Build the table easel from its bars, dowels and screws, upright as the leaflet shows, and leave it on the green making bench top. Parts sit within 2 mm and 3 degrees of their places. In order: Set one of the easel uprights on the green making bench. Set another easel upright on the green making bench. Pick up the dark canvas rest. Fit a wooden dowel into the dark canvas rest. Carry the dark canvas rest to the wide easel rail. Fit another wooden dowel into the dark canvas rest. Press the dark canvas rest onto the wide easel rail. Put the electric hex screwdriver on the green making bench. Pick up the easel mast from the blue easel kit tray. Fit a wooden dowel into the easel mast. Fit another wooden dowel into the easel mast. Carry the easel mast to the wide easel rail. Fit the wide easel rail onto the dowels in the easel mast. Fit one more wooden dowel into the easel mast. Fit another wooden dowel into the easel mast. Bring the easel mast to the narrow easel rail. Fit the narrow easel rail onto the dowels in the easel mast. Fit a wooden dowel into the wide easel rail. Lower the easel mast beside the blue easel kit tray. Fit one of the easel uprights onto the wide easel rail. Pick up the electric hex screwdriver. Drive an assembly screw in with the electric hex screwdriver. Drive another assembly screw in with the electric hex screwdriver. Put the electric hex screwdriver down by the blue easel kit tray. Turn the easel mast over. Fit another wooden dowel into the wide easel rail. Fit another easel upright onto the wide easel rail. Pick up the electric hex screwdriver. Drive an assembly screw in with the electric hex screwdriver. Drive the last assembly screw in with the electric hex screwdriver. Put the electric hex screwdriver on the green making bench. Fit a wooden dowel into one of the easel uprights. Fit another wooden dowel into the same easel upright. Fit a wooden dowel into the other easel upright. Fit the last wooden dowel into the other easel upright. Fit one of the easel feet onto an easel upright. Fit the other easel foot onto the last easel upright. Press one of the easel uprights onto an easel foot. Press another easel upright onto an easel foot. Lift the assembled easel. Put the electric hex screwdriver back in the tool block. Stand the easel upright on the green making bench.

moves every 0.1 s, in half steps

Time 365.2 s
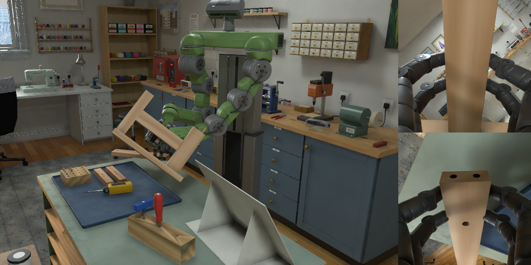C516 R454666716480598507468500405042t518472644i518530645m482530646r482472646e511620774 L465599604521461410444571456042t518532644i518473644m482473644r482531644e526613680

Li504557459m504557457r504437455
L514510496504498494500i504558459m504557457r504437455
L534546487516492482500i504557459m504557457r504437455
L552578479527486471500i504558459m504557457r504437455
L562588477530484465500i504558459m504557457r504437455
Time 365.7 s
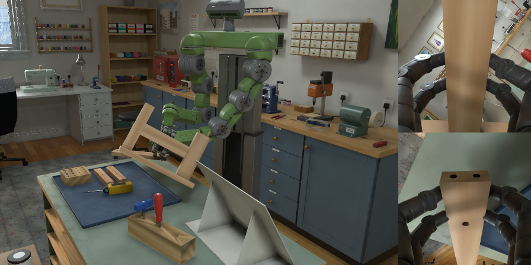C516 R454666716480598507468500405042t518472644i518530645m482530646r482472646e511620774 L472611601522471407459584464042t518532644i518473644m482473644r482532644e531616681

L564588481532484464500i504557459m504557457r504437455
L563588485533486466500i504558459m504557457r504437455
L565586489533488466500i504557459m504557457r504437454
L566586495534490468500i504557458m504557457r504437454
L558582498531492471500i504557459m504557457r504437454
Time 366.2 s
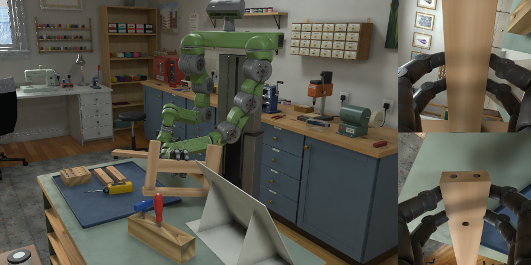C516 R454666716480598507468500405042t518472644i518530645m482530646r482472646e511620774 L489637598527493404490599490042t518532644i518473644m482474644r482532644e542622682

L546576500523494477500i504557459m504557457r504437454
L529566501515496485500i504557459m504557457r504437454
L514554503i504557459m504557457r504437454
L503540503i504557459m504557457r504437454
L501528502i504557458m504557457r504437454
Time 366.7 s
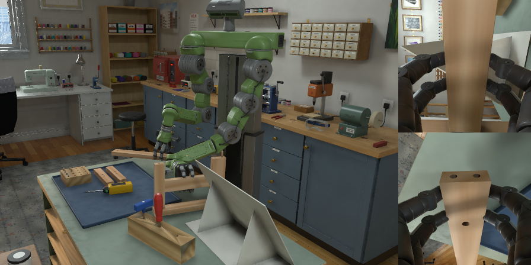C516 R454666716480598507468500405042t518472644i518530645m482530646r482472646e510620774 L494653597528499404499600498042t518532644i518473644m482474644r482532644e543622682

L501516502i504557458m504557457r504437454
L503508503i504557458m504557457r504437454
R504494498 L505504502i504557459m504557457r504437455
R501486487499498503500 Li504558459m504558457r504437455
R498472470499494503500 Li504558459m504558457r504437455
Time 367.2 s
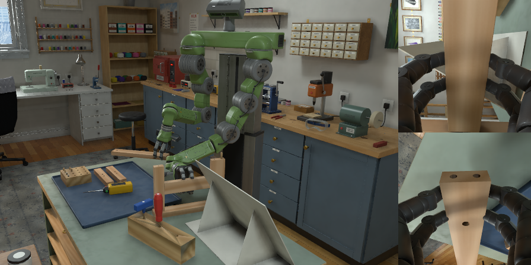C516 R454664714480598506469499405042t518472644i518530645m482530646r482472646e510621773 L494654597528499404500600499042t518532644i518473644m482473644r482531644e541622681

R497452449501490502500 Li504558459m504558457r504437455
R500436430501488502500 Li504558458m504558457r504437455
R503428418501486502500 L503504503i504558458m504558457r504437455
R508428414501484502500t500546475m500438450e455460432 Li504558458m504558457r504437455e498502501
R512428412501484502500e464442433 Li504558458m504558457r504437455e502502499
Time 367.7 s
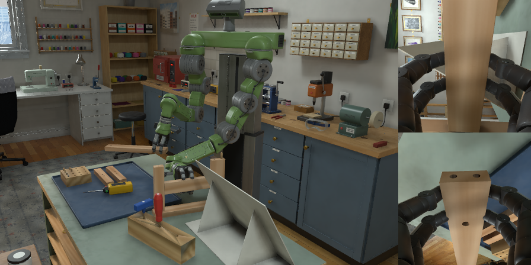C516 R455648694479598504481500402042t518472644i518530645m482530646r482472646e498617758 L494654597528499404499600499042t518531644i518473644m482473644r482531644e541622681

R516430412501484502500e470436437 Li504558458m504558457r504437455e500502500
R522432410499484503500e476434436 Li504558458m504558457r504437455e500502500
R528436409499484503500e483438436 Li504558458m504558457r504437455e498502501
R537438410499484503500e486448432 Li504558458m504558457r504437455
R541442410499484503500e491456430 Li504558458m504558457r504437455e500498500
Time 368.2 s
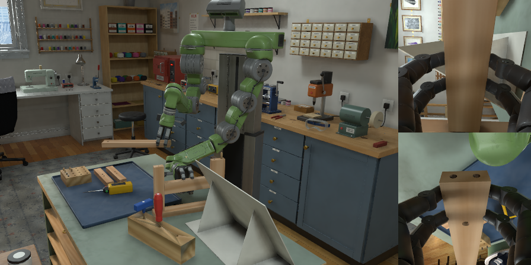C516 R462631670479598502495501400042t518472644i518530645m482530646r482472646e492600740 L494654597528499404500600499042t518532644i518473644m482473644r482531644e541621681

R548448409497484503500e496462425 Li504558458m504558457r504437455
R555454411496484502500e501466428 Li504558458m504558457r504437455e500502500
R560456413498484501500e507466427 Li504558458m504558457r504437455
R566462416498484501500e513468429 Li504558458m504558457r504437455e502504499
R570466417497484503500e518472431 Li504558458m504558457r504437455
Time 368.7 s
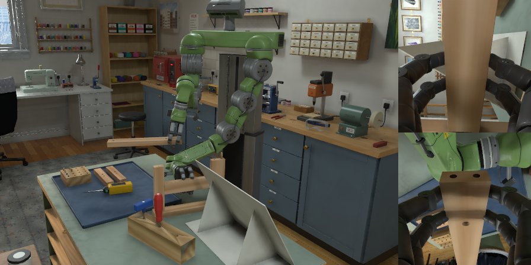C516 R477621646479598499510501400042t518472644i518530645m482530646r482472646e493589720 L494654597528499404499600499042t518531644i518473644m482473644r482531644e541621681

R577470421497484503500e523470433 Li504558458m504558457r504437455
R581472425498484501500e528462440 Li504558458m504558457r504437455e496496500
R584478428498484501500e531458445 Li504558458m504558457r504437455e497500499
R588482433496484502500e534466444 Li504558458m504558457r504437455
R591484438496484502500e538476446 Li504558458m504558457r504437455
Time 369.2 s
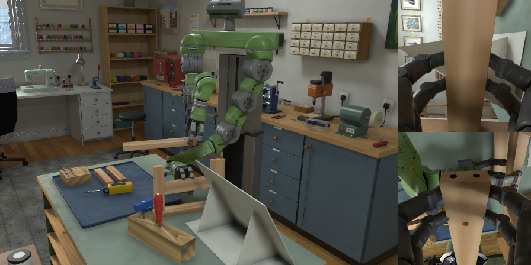C516 R500615627478598496524502403042t518472644i518530645m482530646r482472646e502579703 L494654597528499404499600499042t518531644i518473644m482473644r482531644e541622681

R589486444496486502500e539480450 Li504558458m504558457r504437455
R578488455496488502500e536482458 Li504558458m504558457r504437455
R556490469496490502500e526488474 Li504558458m504558457r504437455
R534494483 Li504558458m504558457r504437455
Li504558458m504558457r504437455
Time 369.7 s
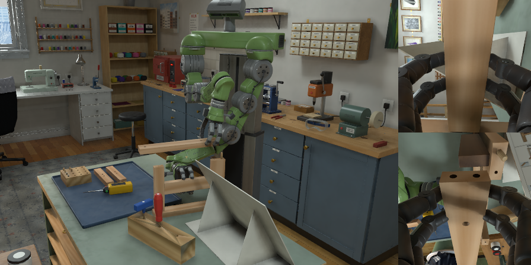C516 R515613618478597494532501405042t518472644i518530645m482530646r482472646e510574693 L494654597528499404499600499042t518531644i518473644m482473644r482531644e542623682

R502498499 Li504558458m504558457r504437455
Li504558458m504558457r504437455
R499498503498500501500 Li504558458m504558457r504437455
Li504558458m504558457r504437455
Li504558458m504558457r504437455
Li504558458m504558457r504437455
Li504558458m504558457r504437455
R499498503 Li504558458m504558457r504437455
Li504558458m504558457r504437455
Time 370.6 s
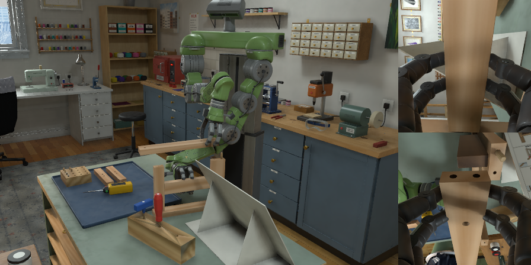C516 R515613617479598493532500405042t518472644i518530645m482530646r482472646e510574693 L494654597528499404499600499042t518531644i518473644m482473644r482531644e542623682

Li504558458m504558457r504437455
Li504558458m504558457r504437455
Li504558458m504558457r504437455
Rt500546476i499438454m499438449 Li504558458m504558457r504437455
R497500503498496501500 Li504558458m504558457r504437455
R493502505498494501500 Li504558458m504558457r504437455
R493502505501496502500 Li504558458m504558457r504437455
R497498503 Li504558458m504558457r504437456
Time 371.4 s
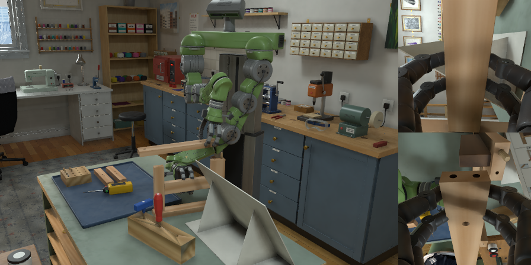C516 R514614618480598493535501406042t518472645i518530645m482530646r482472646e509575694 L494654597528499404499600499042t518531644i518473644m482473644r482531644e542623682

Li504558458m504558457r504437455
Li504558458m504558457r504437456
Li504558458m504558457r504437456
R504496500 Li504558458m504558457r504437456
R510498498497500503500 Li504558458m504558457r504437456
R520500491 Li504558458m504558457r504437456
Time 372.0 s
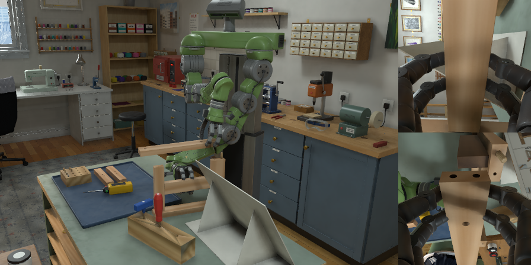C516 R515614617479598493534500406042t518472645i518530645m482530646r482472646e510575693 L494654597528499404499600499042t518531644i518473644m482473644r482531644e542623682

R529500485497498503500 Li504558458m504558457r504437456
R538500481497498503500 Li504558458m504558457r504437456
R541502480496500506500 Li504558458m504558457r504437456
R539500481 Li504558458m504558457r504437456
R536500482495500504500 Li504558458m504558457r504437456
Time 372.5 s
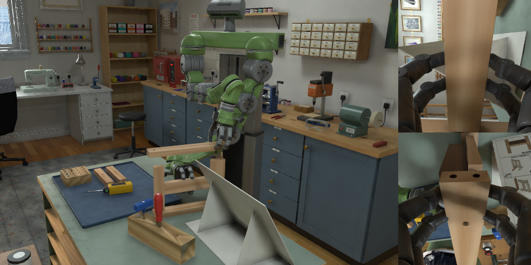C516 R525615611477597492535500406042t518472645i518530645m482530646r482472646e516573688 L494654597528499404499600499042t518532644i518473644m482473644r482531644e542623682

R529504485 Li504558458m504558457r504437456
R518508492 Li504558458m504558457r504437456
R510510498 Li504558458m504558457r504437456
R503510501 Li504558458m504558457r504437456
R499508503 Li504558458m504558457r504437456
